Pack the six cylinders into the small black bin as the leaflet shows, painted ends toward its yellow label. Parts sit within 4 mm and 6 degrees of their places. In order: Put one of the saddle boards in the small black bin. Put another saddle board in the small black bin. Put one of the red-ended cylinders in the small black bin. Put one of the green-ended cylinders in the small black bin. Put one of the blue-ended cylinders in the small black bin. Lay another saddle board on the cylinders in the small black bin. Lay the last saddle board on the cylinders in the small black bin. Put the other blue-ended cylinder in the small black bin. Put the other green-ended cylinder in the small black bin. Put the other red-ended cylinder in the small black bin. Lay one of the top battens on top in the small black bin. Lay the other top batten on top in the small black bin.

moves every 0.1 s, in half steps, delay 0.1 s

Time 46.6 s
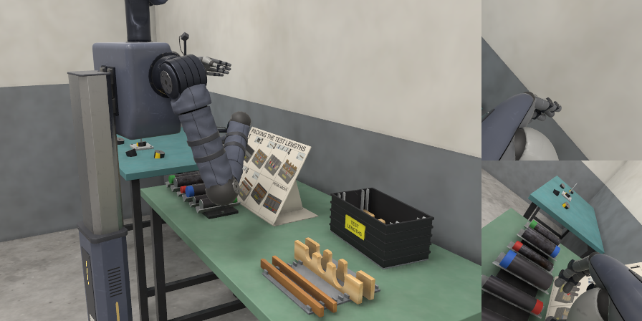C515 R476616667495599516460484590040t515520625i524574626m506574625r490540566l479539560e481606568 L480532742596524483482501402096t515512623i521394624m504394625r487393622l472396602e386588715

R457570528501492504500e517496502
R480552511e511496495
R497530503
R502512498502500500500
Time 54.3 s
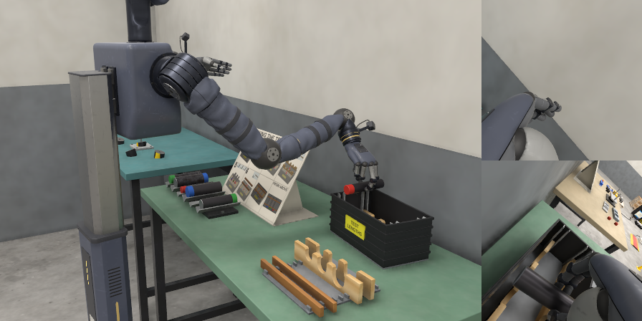C515 R593615604499600500541500409024t515529624i523567626m506567625r490543556l478542551e513585588 L480532742595524483482501402096t515512623i521394624m504394625r487393622l472396602e386588715

hold
hold
R498494500
hold
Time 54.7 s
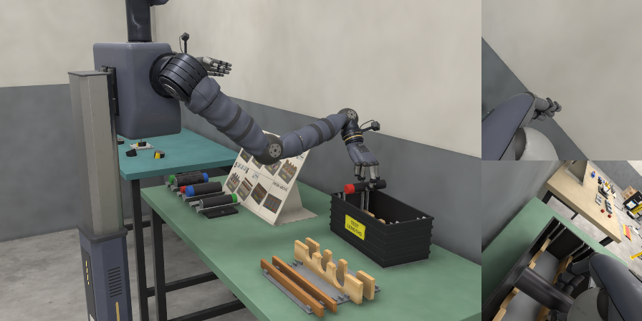C515 R594615604500600500536500407024t515529624i523567626m506567625r490543556l478542551e514582590 L480532742595524483482501402096t515512623i521394624m504394625r487393622l472396602e386588715

hold
hold
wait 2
R496492499
R494492499
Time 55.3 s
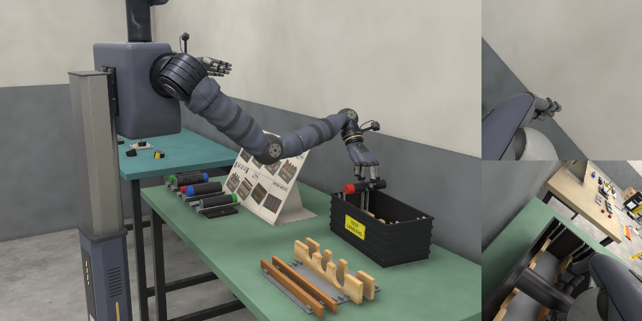C515 R594615604500600500536500407024t515529624i523567626m506567625r490543556l478542551e514582590 L480532742595524483482501402096t515512623i521394624m504394625r487393622l472396602e386588715

R496492499
hold
hold
R500500500500502498500
R502510500501502496500
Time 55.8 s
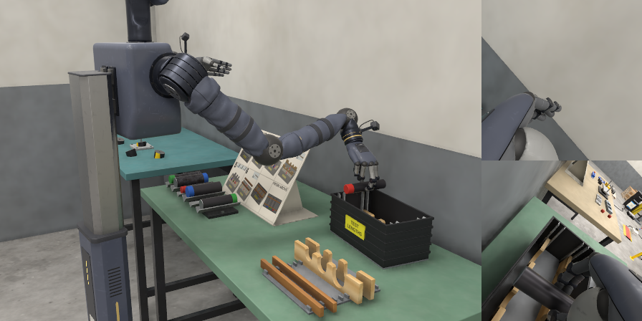C515 R594616604500600500535500406024t515529624i523567626m506567625r490543556l478542551e514583590 L480532742595524483482501402096t515512623i521394624m504394625r487393622l472396602e386588715

R502526500
R500542500
R498556500
R498564500
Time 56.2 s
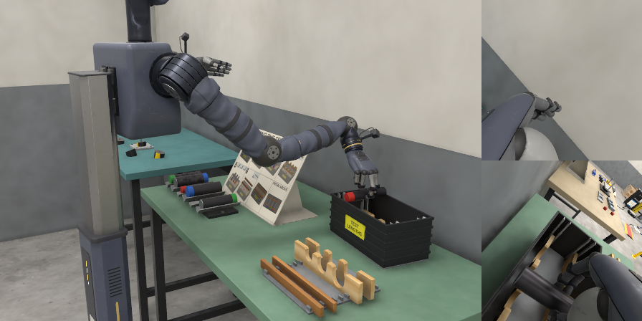C515 R594623604501600501535500406024t515528624i523567626m506567625r490543556l478542551e513584590 L480532742595524483482501402096t515512623i521394624m504394625r487393622l472396602e386588715

R498570498500500498500
R498568498
R498560500
R498546500
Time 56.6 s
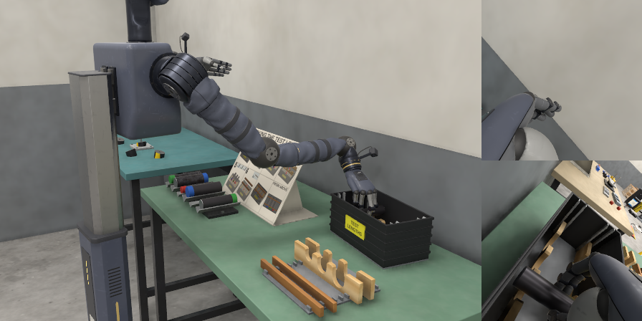C515 R594640604502600500535500406024t515528624i523567626m506567625r490543556l478542551e512585591 L480532742595524483482501402096t515512623i521394624m504394625r487393622l472396602e386588715

R498530500
R498514500
R498502500
hold
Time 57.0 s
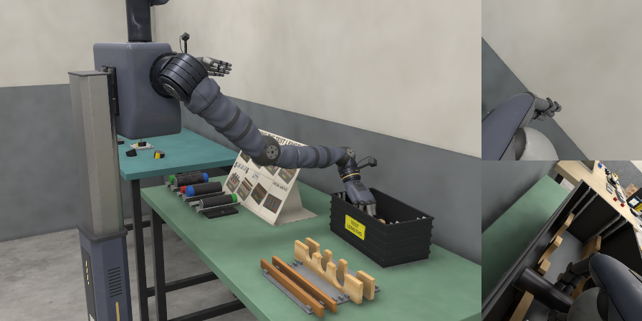C515 R594647604502600500535500406024t515529624i523567626m506567625r490543556l478542551e512584592 L480532742595524483482501402096t515512623i521394624m504394625r487393622l472396602e386588715

hold
hold
R500496500t501516495i500491497m500492497
R500494500t501500500i500499500m500499500
Rt500499500i500502500m500501500
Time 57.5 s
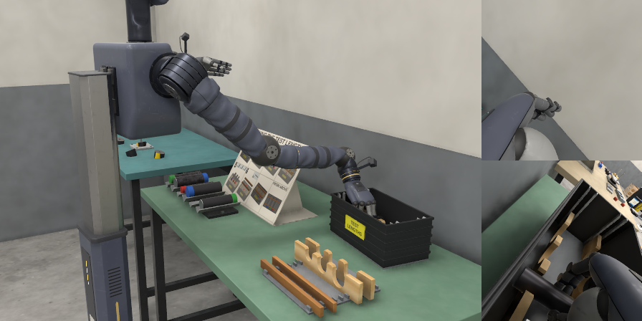C515 R594647604502600500535500406024t515528624i524567626m506567625r490543556l478542551e512583592 L480532742595524483482501402096t515512623i521394624m504394625r487393622l472396602e386588715

Rt500498500i499503500m500503500
Rt500497500i499504500m500504500
Rt500494500i500505500m500506500r500499502l500499501
Rt500495500i500503500m500503500r500496504l501497503
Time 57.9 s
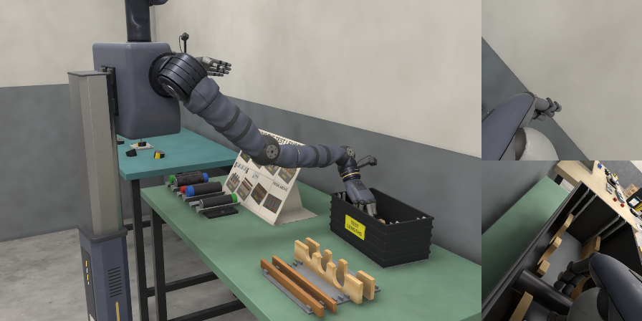C515 R594646604502600500535500406030t515525624i523570626m506570625r490543556l478542551e513583592 L480532742596524483482501402096t515512623i521394624m504394625r487393622l472396602e386588715

Ri501501500m500501500r500499505l500499504
Rt500499500m500499500r500499503l501499503
Rr500501505l500501504
R498502500l501499504
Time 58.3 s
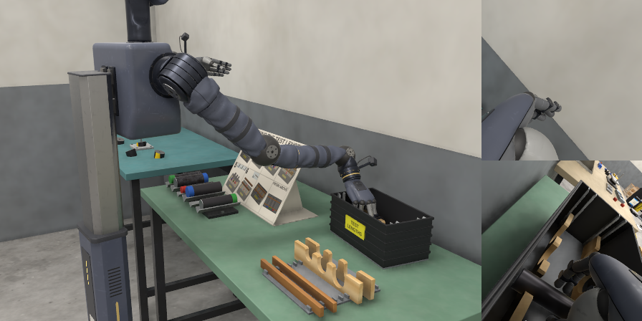C515 R594646604502600500535500406038t515521624i524573626m506573626r490541560l478540555e512583592 L480532742595524483482501402096t515512623i521394624m504394625r487393622l472396602e386589715

Rl501499504
R500502500r500500502
Rl500500501
Rr500499501
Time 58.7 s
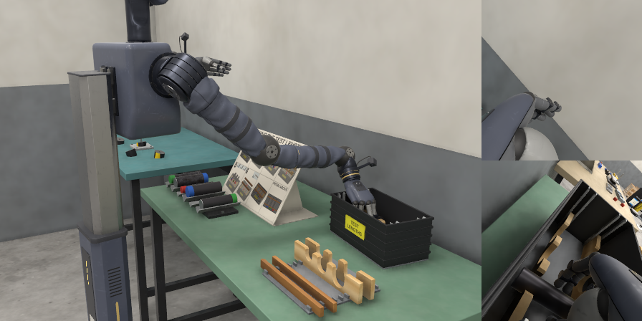C515 R594647604502600500535500406038t515520624i524573626m506573626r490541565l479539559e512583592 L480532742595524483482501402096t515512623i521394624m504394625r487393622l472396602e386588715

Rr500499501
R500492500
R500478500
R500454500
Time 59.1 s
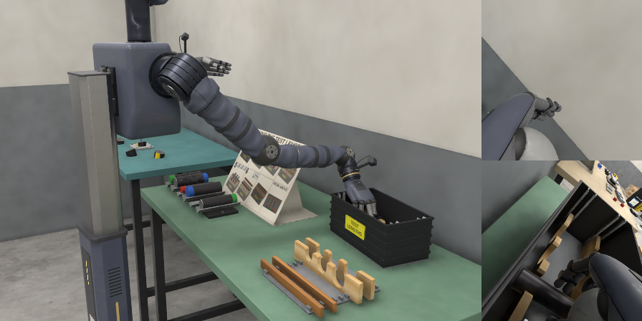C515 R594645604502600500535500406038t515520624i524573626m506573626r490540566l479539559e512584592 L480532742595524483482501402096t515512623i521394624m504394625r487393622l472396602e386588715

R500426500e501506485
R500402498
R500390498
R498396500500492502500t500495500i500505500m500505500
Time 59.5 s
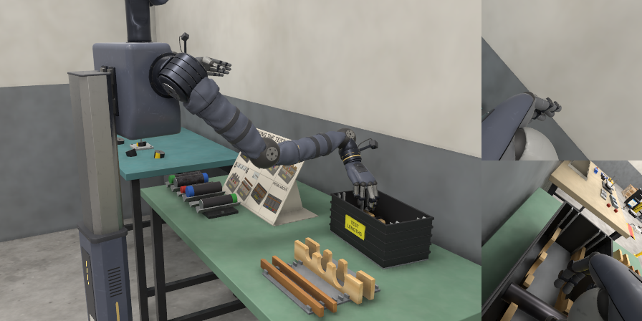C515 R594628604502600500535500406038t515520624i524573626m506573626r490540566l479539559e512585589 L480532742595524483482501402096t515512623i521394624m504394625r487393622l472396602e386589715

R492416500500476500500
R482448500498460500500
R473480500498444500500
R467500499500434500500
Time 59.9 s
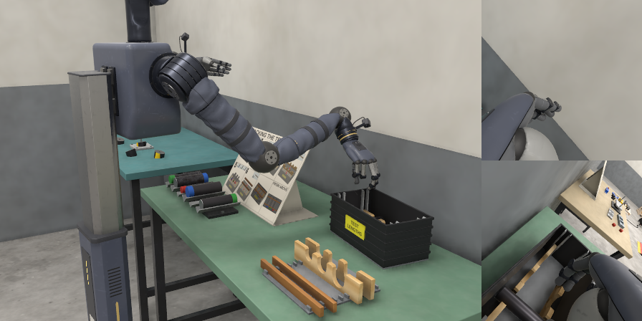C515 R591613604502600500559499420047t515516624i524578626m506578626r490540566l479539559e509589582 L480532742595524483482501402096t515512623i521394624m504394625r487393622l472396602e386589715

R463508498500430500500e458542421
R459510499500430500500e459534417
R455510500500432498500e459526415
R451510501500432498500
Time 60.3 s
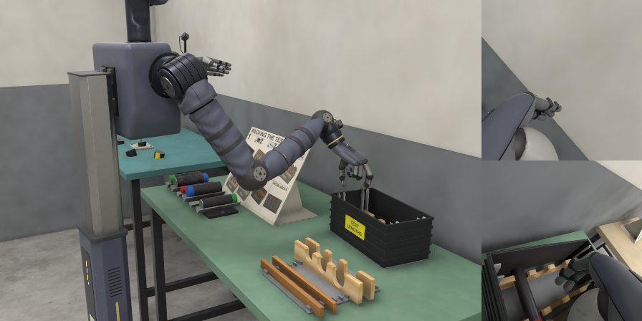C515 R583614604502600501589499454047t515516624i524578626m506578626r490540566l479539559e503596569 L480532742595524483482501402096t515512623i521394624m504394625r487393622l472396602e386588715

R447510502500432498500
R443512500500432500500
R439512501502432500500
R433512505502430498500
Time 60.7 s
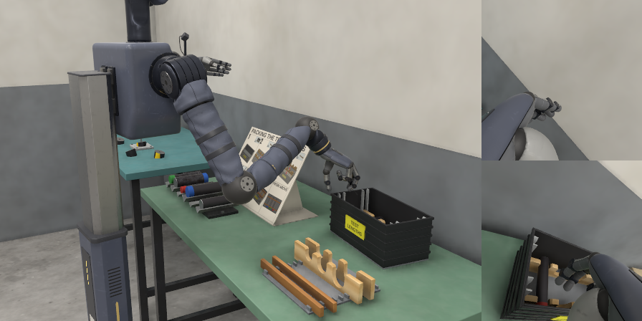C515 R571617604503600501600497504047t515516624i524578626m506578626r490540566l479539559e494599551 L480532742595524483482501402096t515512623i521394624m504394625r487393622l472396602e386588715

R429512505502430498500
R424512507502432498500
R418514510502432500500
R413514513504432499500
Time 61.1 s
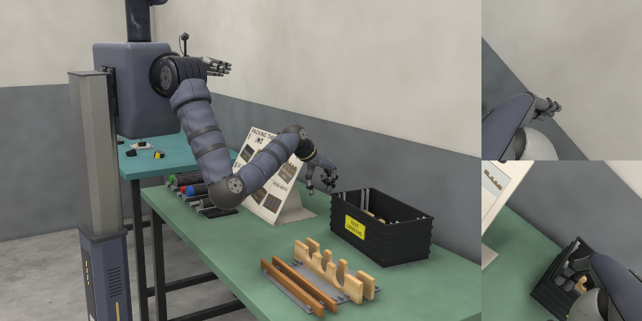C515 R555619606504600503585495553047t515516624i524578626m506578626r490540566l479539559e486595533 L480532742595524483482501402096t515512623i521394624m504394625r487393622l472396602e386588715

R410514518504434499500
R407514523504436499500
R404514530504438499500
R404514538504440499500
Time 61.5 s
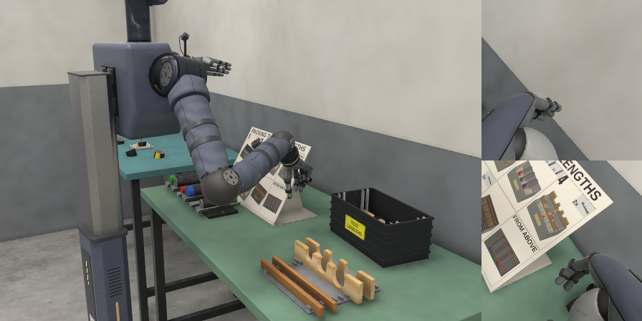C515 R532622611503600507544492589047t515516624i524578626m506578626r490540566l479539559e483586517 L480532742595524483482501402096t515512623i521394624m504394625r487393622l472396602e386588715

R401516544504444499500
R401516553504446499500
R401514563504448501500
R402514573506450501500
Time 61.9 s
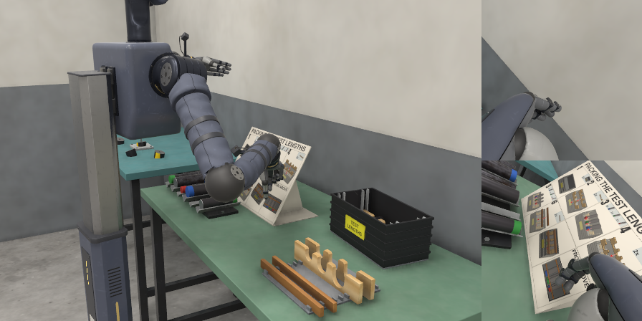C515 R513625621501599510509490599047t515516624i524578626m506578626r490540566l479539559e485584517 L480532742595524483482501402096t515512623i521394624m504394625r487393622l472396602e386588715

R401514581506452501500e508546566
R403514587504456501500e504554583
R406512593504460501500e502554594
R410512594504464501500e499548598
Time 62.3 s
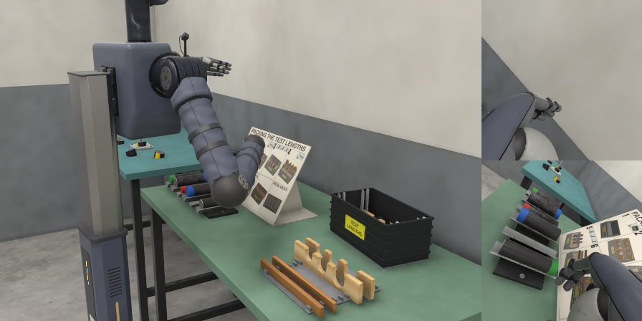C515 R491628638497599514475486596047t515516624i524578626m506578626r490540566l479539559e487593530 L480532742595524483482501402096t515512623i521394624m504394625r487393622l472396602e386588715

R416512592505468503500e494540600
R431512577504476501500
R454510551502486502500
R477508526502492502500
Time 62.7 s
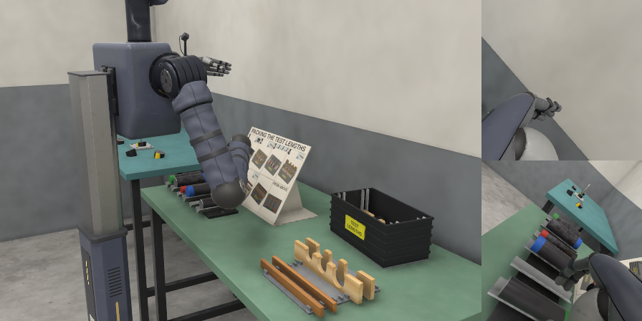C515 R475631656493599515455483588047t515516624i524578626m506578626r490540566l479539559e486602550 L480532743595524483482501402096t515512623i521394624m504394625r487393622l472396602e386588715

R492506508
hold
hold
hold
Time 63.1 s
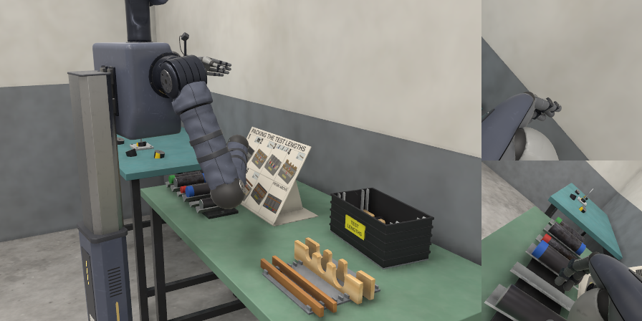C515 R473632658492598516453482587047t515516624i524578626m506578626r490540566l479539559e486603554 L480532742595524483482501402096t515512623i521394624m504394625r487393622l472396602e386588715

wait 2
R502500500
hold
R502500500
hold
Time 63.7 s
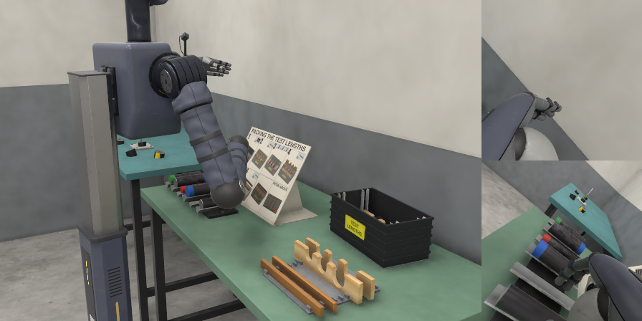C515 R473632658492598516454482587047t515516624i524578626m506578626r490540566l479539559e486603554 L480532742595524483482501402096t515512623i521394624m504394625r487393622l472396602e386588715

hold
R502508500
R502518500498502500500
R500534500
R500548500
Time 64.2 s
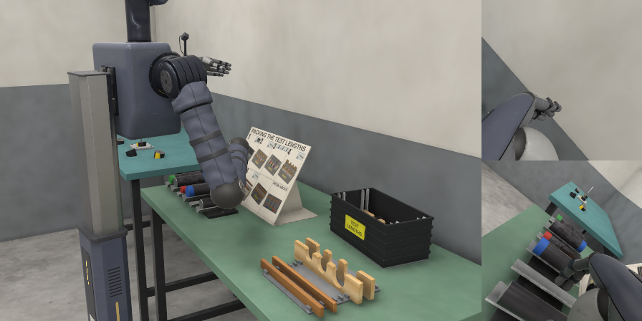C515 R474634658492599515454483587047t515516624i524578626m506578626r490540566l479539559e486603553 L480532742595524483482501402096t515512623i521394624m504394625r487393622l472396602e386588715

R500556498
R500554498
R500540500
R500524500
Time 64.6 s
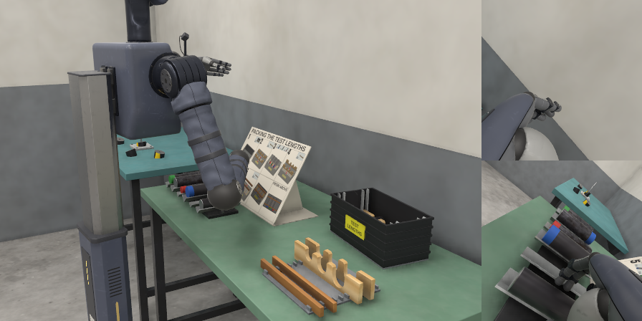C515 R474646658492599515454483587047t515516624i524578626m506578626r490540566l479539559e484603553 L480532742595524483482501402096t515512623i521394624m504394625r487393622l472396602e386588715

R500512500
hold
hold
Rt500506500i500495500m500495500
Rt500514500i500487500m500488500
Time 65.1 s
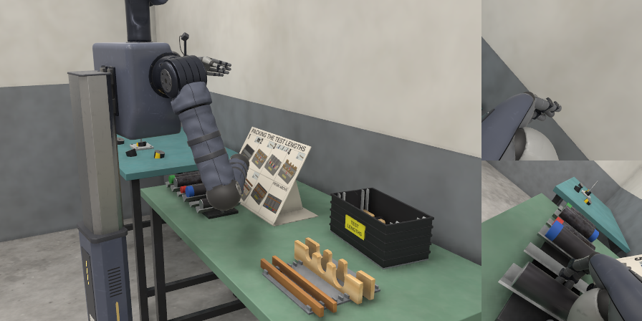C515 R474648658492599515454483587047t515516624i524578626m506578626r490540566l479539559e483604553 L480532742595524483482501402096t515512623i521394624m504394625r487393622l472396602e386588715

Ri500487500m500488500
Rt500511500i500493500m500497500
Rt501507498i499495498m500496498r500500499
Rt502520493i498489496m499491495r500500497l500501498
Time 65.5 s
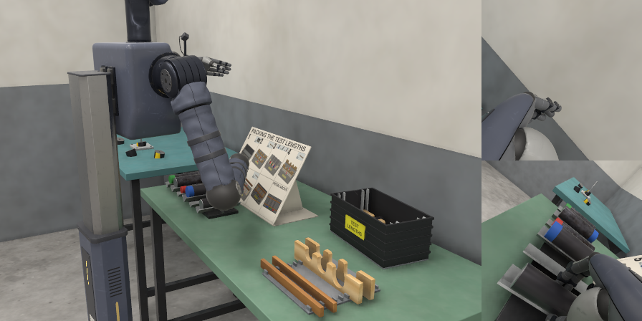C515 R473648659492599515454483587033t514523625i525571627m507571627r490540566l479539559e483604553 L480532742596524483482501402096t515512623i521394624m504394625r487393622l472396602e386588715

Rt503530488i497483494m499484493l501500497
Ri498482495r500500497l501501497
Rt504530489i498480495m499482494r500500497l501501498
Ri498481495l501500498
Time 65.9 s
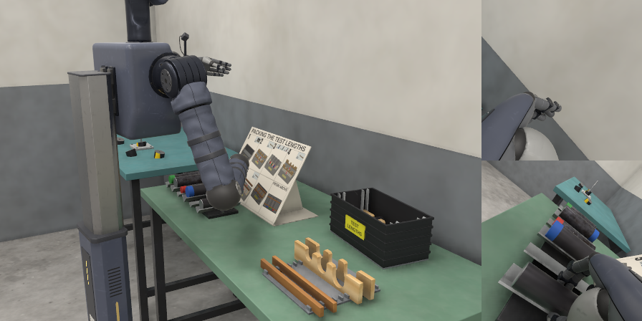C515 R473648658492599515454483587030t515526624i524571626m506571625r490540563l479540556e483604553 L480532742595524483482501402096t515512623i521394624m504394625r487393622l472396602e386588715

Rr500500497l500500498
hold
Rr500501497l500500498
R502496498
R502486498r500501498l500501498
R502472498
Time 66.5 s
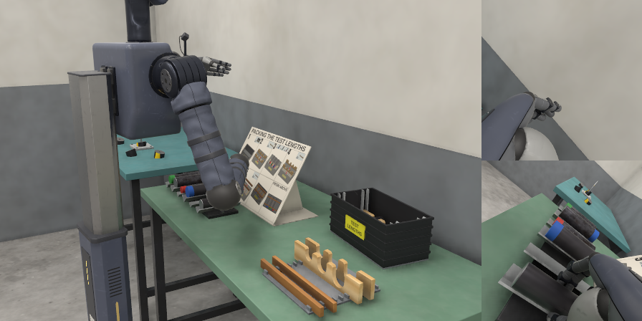C515 R473648658492599515454483587030t514525624i524571626m506571626r490541558l479540553e483604553 L480532743595524483482501402096t515512623i521394624m504394625r487393622l472396602e386588715

R502444500r499501498
R502416500
R510392488502504500500t502532488m500486494r500501499l500501499e517492494
R522388470500508500500
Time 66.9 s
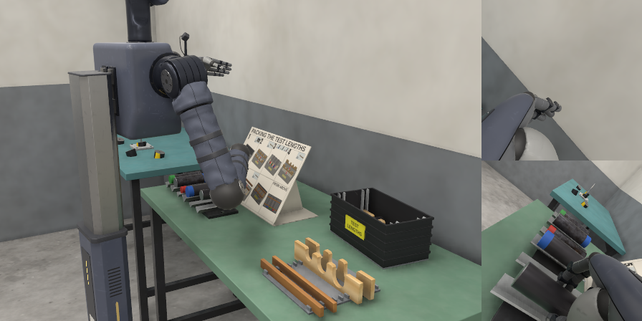C515 R475634657492599515455483588030t516524624i523570626m506569626r490542556l478541552e486602552 L480532742595524483482501402096t515512623i521394624m504394625r487393622l472396602e386588715

R542398448498514500500
R559414425498520498500
R572432410498526498500
R579448405496530499500e510454406
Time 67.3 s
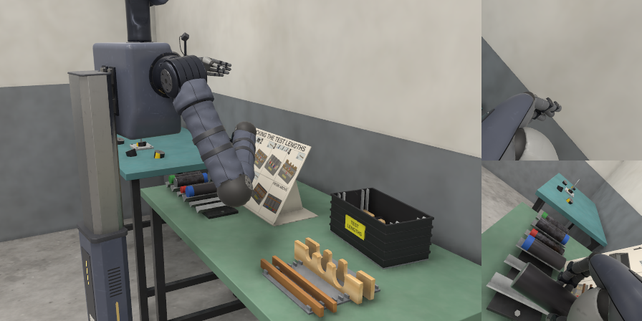C515 R487616643495599514468485594030t515524624i524570626m506570626r490542556l478542551e492595539 L480532743595524483482501402096t515512623i521394624m504394625r487393622l472396602e386588715

R584466406496534499500e499448402
R586480409496538499500
R592490414496542499500
R598494417496544499500
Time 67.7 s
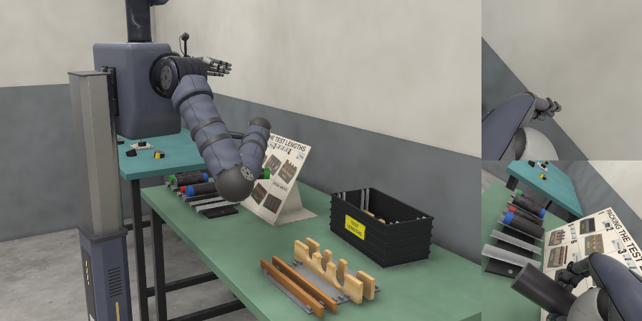C515 R503612625499599513491487599030t515524624i524570626m506570626r490542556l478542551e491587523 L480532742595524483482501402096t515512623i521394624m504394625r487393622l472396602e386589715

R600498423494548499500e476460446
R601498428494552499500
R599496439494554499500
R601494447496556499500
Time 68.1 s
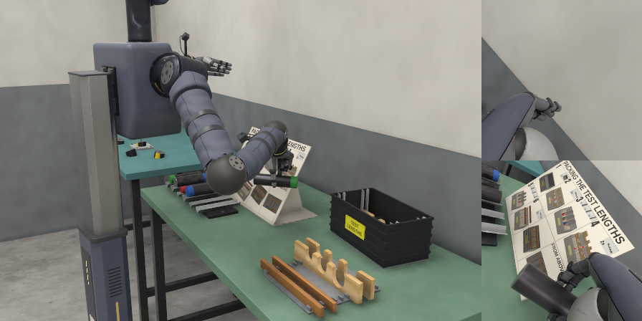C515 R525613609502600509527491596030t515524624i524569626m506570626r490542556l478542551e486578510 L480532742595524483482501402096t515512623i521394624m504394625r487393622l472396602e386588715

R598494454496560501500
R598496460496562501500
R597494468496564501500
R594494473496566501500e516546556
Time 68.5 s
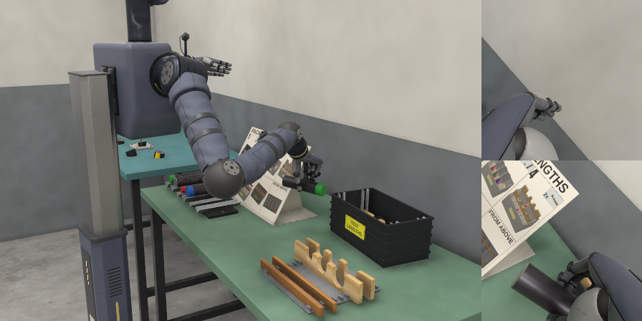C515 R546614599503600505566494575030t514524624i524570626m506570626r490542556l478542551e484581512 L480532742595524483482501402096t515512623i521394624m504394625r487393622l472396602e386588715

R589492478496568501500e521548565
R582492482496568501500e530540569
R579492487496568501500e535532574
R574492490498568500500e538526578
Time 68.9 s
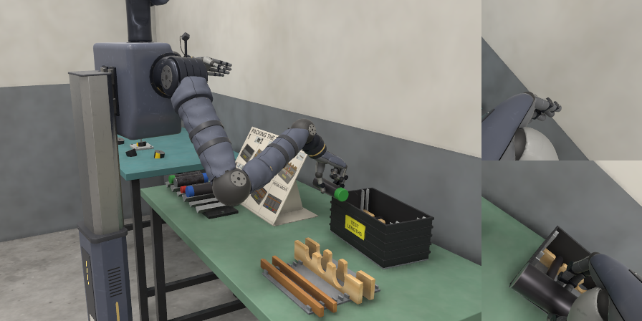C515 R565614594503600502594497535030t514524624i524570626m506570626r490542556l478542551e489590525 L480532742595524483482501402096t515512623i521394624m504394625r487393622l472396602e386588715

R568490491498568500500e541520581
R564490492498568500500e543514583
R558490495498568500500e545508584
R554490496498568500500t502532488i498483495m500485494r499501499e545500584
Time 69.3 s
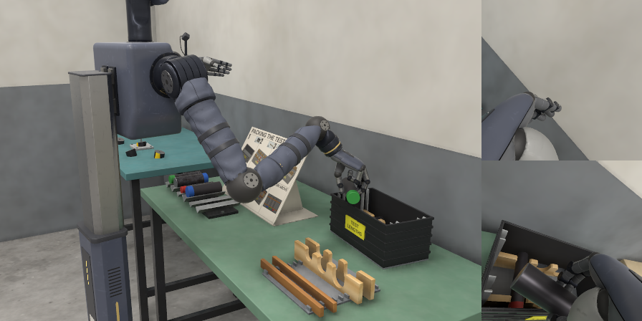C515 R580615592501600501599499485030t514524624i524570626m506570626r490542556l478542551e496594542 L480532742595525483482501402096t515512623i521394624m504394625r487393622l472396602e386588715

R551490497498568498500e545490584
R547488498498568498500e547482584
R541488499498568500500e547476584
R539488500498568500500e548466579
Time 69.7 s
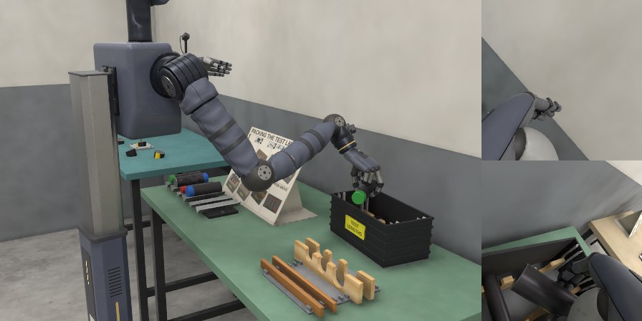C515 R592616590500600500575500434030t513524624i524570626m507570626r490543556l478542551e508592564 L480532742595525483482501402096t515512623i521394624m504394625r487393622l472396602e386589715

R535488500498566500500
R529488500500560500500
R518488500500544498500
R508488500498528498500
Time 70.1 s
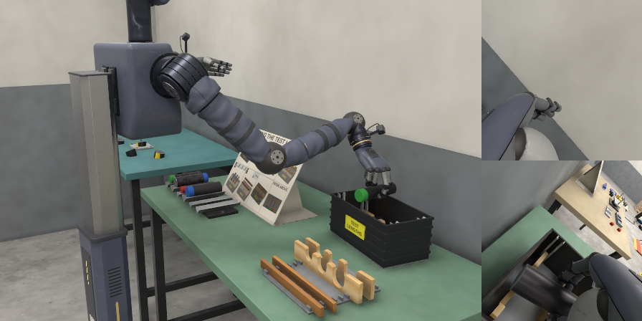C515 R598616590499600501543501410030t513524624i524570626m507570626r490543556l478542551e515585575 L480532742595525483482501402096t515512623i521394624m504394625r487393622l472396602e386588715

R502488500
R498488500500504500500
hold
hold
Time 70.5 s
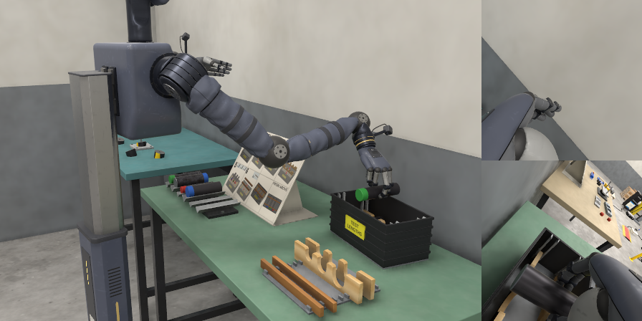C515 R600616590499600500535500406030t513524624i524569626m507570626r490543556l478542551e518581579 L480532742595524483482501402096t515512623i521394624m504394625r487393622l472396602e386589715

Rt505532488
hold
hold
hold
R496488499
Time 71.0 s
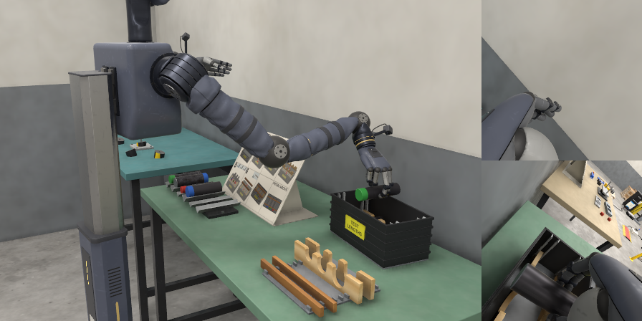C515 R600616590499600500535500406030t514524624i524570626m507570626r490543556l478542551e518581580 L480532742595524483482501402096t515512623i521394624m504394625r487393622l472396602e386589715

R494486499
hold
hold
hold
R496498499500502498500
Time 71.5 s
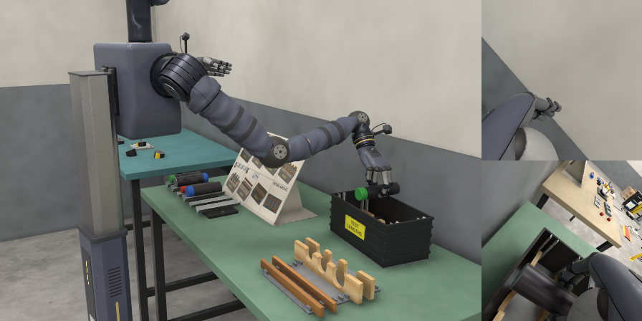C515 R599615590499600500535500406030t514524624i524570626m507570626r490543556l478542551e518582579 L480532742595524483482501402096t515512623i521394624m504394625r487393622l472396602e386589715

R496508499
R496524501502502498500
R498538500
R496556501
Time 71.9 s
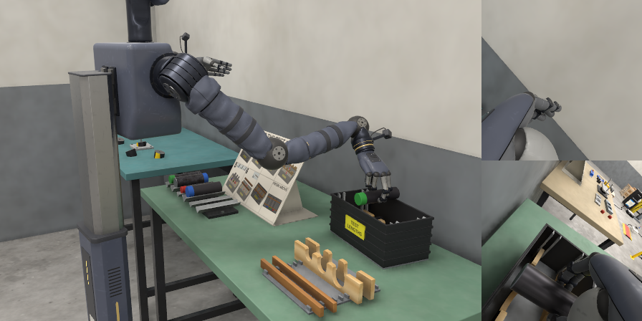C515 R599621590501600500534500406030t514524624i524570626m507570626r490543556l478542551e517583579 L480532742595524483482501402096t515512623i521394624m504394625r487393622l472396602e386589715

R496564501
R496570501
R498568500
R498558500
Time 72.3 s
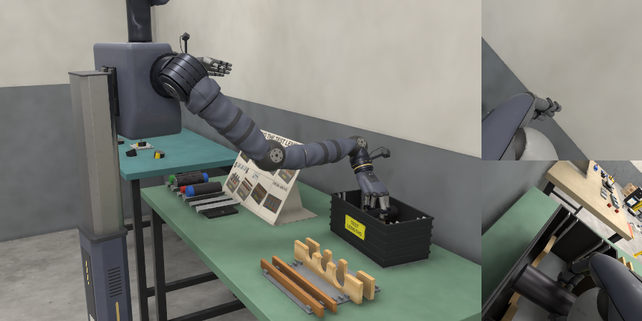C515 R599637590501600500534500406030t514524624i524570626m507570626r490543556l478542551e515584581 L480532742595525483482501402096t515512623i521394624m504394625r487393622l472396602e386589715

R498544500
R496528501
R496512501
R498498500
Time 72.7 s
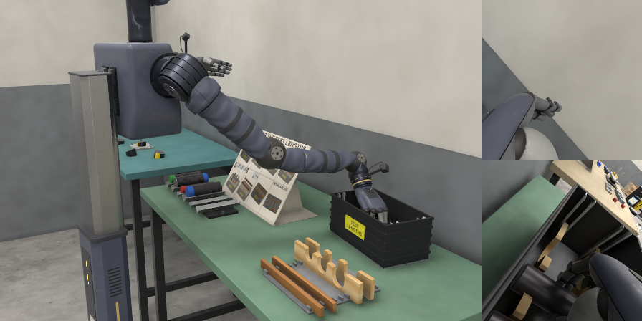C515 R599648590501600500534500406030t514524624i524570626m507570626r490543556l478542551e516583583 L480532742595525483482501402096t515512623i521394624m504394625r487393622l472396602e386588715

R498492500
hold
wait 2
R498494500t503525493i499487497m499488496
Rt501509498i500496499m500496499
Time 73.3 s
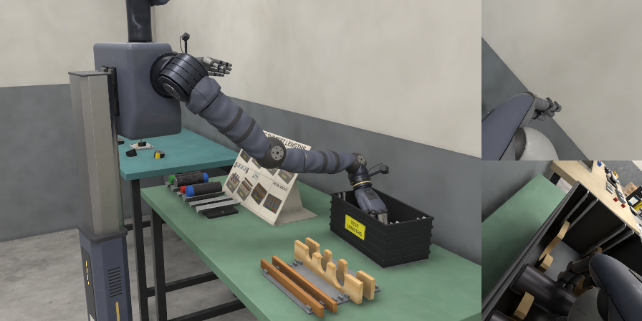C515 R599649590501600500534500406030t514524624i524570626m507570626r490543556l478542551e516583583 L480532742595524483482501402096t515512623i521394624m504394625r487393622l472396602e386589715

Rt500499500i500501500m500501500
Rt500498500i499502500m500502500
Rt500497500i499503500m500503500
Rt500497500i500503500m500503500
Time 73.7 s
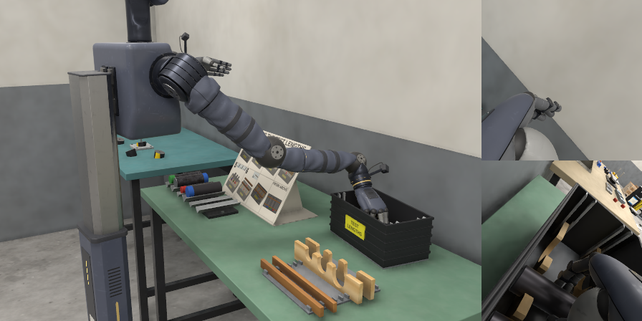C515 R599648590501600500534500406036t514521624i524573626m507573626r490543556l478542551e516583584 L480532742595524483482501402096t515512623i521394624m504394625r487393622l472396602e386588715

Rt501494500i500506499m500506499r500498504l501498503
Rt501495500i500504499m500504499l500499503
Rt501497500i500502500m500501500r500498507l501498505
Rm500499500l500499503
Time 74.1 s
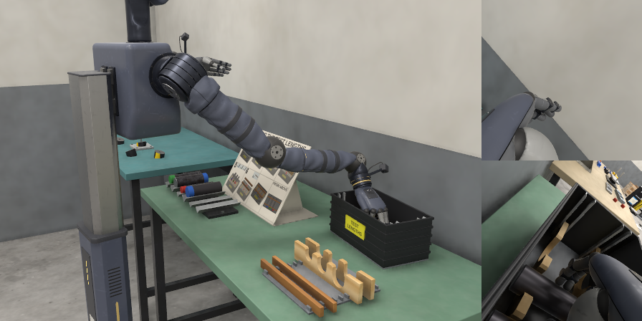C515 R599648590501600500534500406047t515516624i524578625m507578625r490541559l478541554e516583583 L480532742595524483482501402096t515512623i521394624m504394625r487393622l472396602e386589715

Ri500499500l500500502
R500504500t500501500r500500502l500500502
Rr500500502
hold
